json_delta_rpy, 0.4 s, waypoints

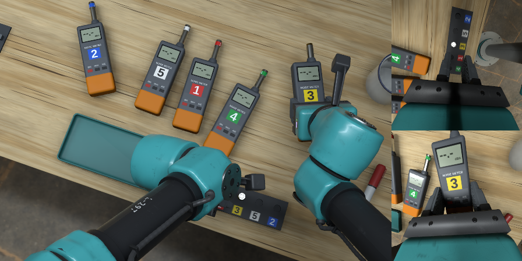R 732 -177 88, 49 9 -87, 17 -99 0, 55. L 561 -30 92, -8 -50 -86, -98 19 -1, 25. Camera 491 11 920, 21 2 -98, 11 -99 0

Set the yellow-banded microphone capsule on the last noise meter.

{"right": {"position": {"x": -45.3, "y": -15.2, "z": 19.7}, "rotation": {"roll": 0.0, "pitch": -0.6, "yaw": 19.8}, "grip": 0.48}, "left": {"position": {"x": 7.1, "y": -29.3, "z": -29.9}, "rotation": {"roll": 0.1, "pitch": 0.1, "yaw": -0.1}}}
